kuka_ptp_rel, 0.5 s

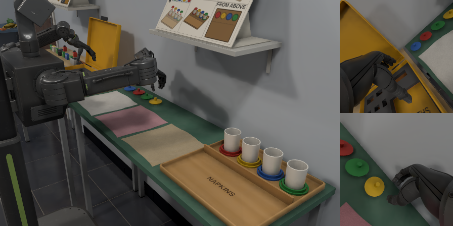R joints 95 16 -97 81 64 -65 61, 617 13 95, -1 0 -100, 98 20 -1, 35, tips 13 16 104, 20 63 106, 5 63 105, -9 34 56, -18 33 50. L joints 134 98 -112 124 81 -79 27, 415 405 182, 0 0 -100, -100 0 0, 81, tips 13 10 103, 18 -89 104, 3 -90 105, -11 -90 102, -24 -88 86. Torso joints 609. Base. Camera -223 -1274 645, 53 74 -41, 81 -58 0

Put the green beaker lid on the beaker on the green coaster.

R: PTP_REL {A1 -2.46, A2 -13.21, A3 0.05, A4 -14.69, A5 0.34, A6 1.93, A7 -3.34}
R: GRIP(35.5)
R: SET_index({index_x 0.1, index_y 0.1, index_z -1.0})
L: PTP_REL {A1 -0.15, A2 0.09, A3 -0.18, A4 0.22, A5 -0.26, A6 0.23, A7 0.16}
SET_torso({t1 2.1})
